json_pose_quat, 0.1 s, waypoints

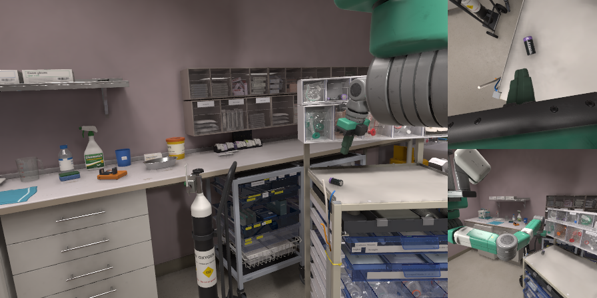R 404 481 1071, 0 33 -95, 100 1 0, 0. Base. Camera -416 -222 1280, 43 89 -18, 90 -44 -6
{"arm": {"position": [0.404, 0.481, 1.071], "rotation": [0.117, -0.694, -0.701, -0.117], "gripper": 0.000}, "base": [0.000, 0.000, 0.000]}

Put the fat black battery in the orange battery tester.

{"arm": {"position": [0.409, 0.489, 1.055], "rotation": [0.116, -0.699, -0.696, -0.117], "gripper": 0.032}}
